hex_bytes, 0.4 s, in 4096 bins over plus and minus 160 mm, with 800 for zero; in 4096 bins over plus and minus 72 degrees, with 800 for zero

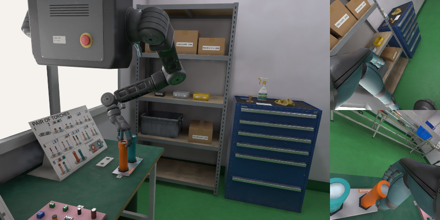R -185 407 1010, 0 100 0, 70 0 -71, 52, tips 15 13 124, 23 80 125, 6 80 126, -10 40 66. L -217 -25 1529, -1 100 0, -77 0 -64, 96, tips 15 12 123, 21 -106 124, 4 -106 125, -13 -107 122. Base. Camera 563, 1 22 97, 100 -4 0

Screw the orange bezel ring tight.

7F67FD8017FF80081A9718028398018007B38017FF7B3801800800800800800800800800800000800800800800800800800800800800800800800800800
